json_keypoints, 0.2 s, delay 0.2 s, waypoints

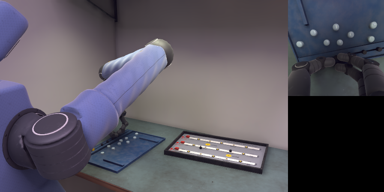R 832 86 25, 0 -1 -100, -92 39 0, 2, tips 0 -14 159, 15 13 160, -15 8 159. Base. Camera -411 -719 635, 86 44 -26, 44 -90 -3
{"arm": {"points": [831.7, 86.7, 144.6, 841.7, 81.5, 24.6, 821.6, 90.0, 24.5], "thumb": [0.0, -14.0, 158.5], "index": [15.2, 12.7, 160.5], "middle": [-15.2, 7.8, 158.9]}, "base": [0.0, 0.0, 0.000]}

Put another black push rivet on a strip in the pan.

{"arm": {"points": [832.0, 86.6, 147.3, 841.1, 81.8, 27.3, 822.7, 89.6, 27.3], "thumb": [0.0, -12.1, 157.4], "index": [15.2, 9.4, 158.2], "middle": [-15.2, 7.5, 158.7]}, "base": [0.0, -0.3, 0.000]}
